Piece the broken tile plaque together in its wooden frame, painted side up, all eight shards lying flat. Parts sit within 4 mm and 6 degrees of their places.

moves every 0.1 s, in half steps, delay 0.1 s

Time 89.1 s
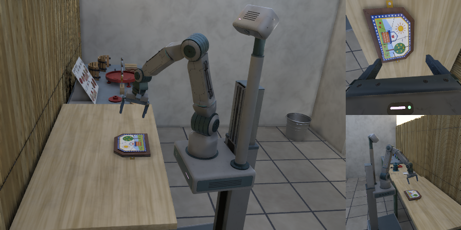C523 R455674651476597510404478484110e526568599

hold
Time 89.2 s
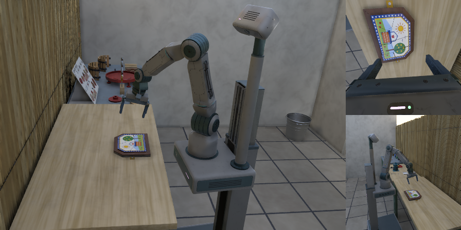C523 R455674651476597510404478484110e526568599

done
